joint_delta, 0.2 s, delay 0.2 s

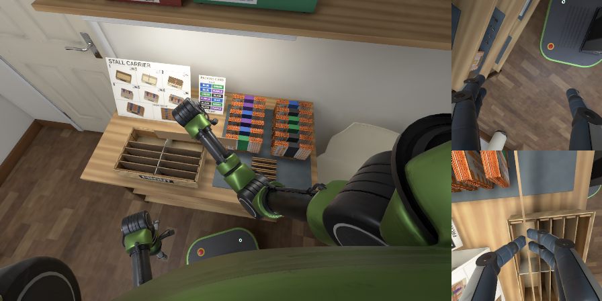R joints -27 18 92 -29 -85 -133, 570 -29 170, -5 1 -100, -91 41 5, 0, tips 0 -8 145, 12 7 147, -12 8 146. L joints 6 -30 110 0 -110 0, 224 236 -14, 17 2 -98, -98 -10 -17, 126, tips 0 75 145, 12 -74 147, -12 -74 147. Torso joints 718. Base. Head -15 62. Camera 94 -16 904, 45 -12 -88, -26 -97 0

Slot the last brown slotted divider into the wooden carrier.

R432660250480541603500t500508497i500493498m500494497 L501499500500500499500 B500500500
